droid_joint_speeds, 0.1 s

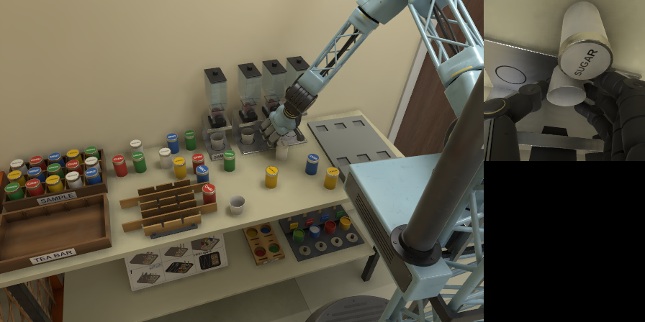R joints 8 62 34 113 -129 30 20, 720 235 63, 44 13 -89, -33 94 -3, 43, tips 0 -32 175, 30 26 177, 0 35 178, -30 27 177. Torso joints 609. Base. Camera -402 600 962, 73 -15 -66, -19 -98 1

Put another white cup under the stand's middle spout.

[-0.02, 0.01, -0.10, -0.19, 0.26, -0.35, -0.22, 0.81, 0.000, 0.000, 0.000, 0.000, 0.000, 0.000, 0.000, 0.000, 0.000, 0.000, 0.000, 0.000, 0.000, 0.000, 0.000, 0.00]
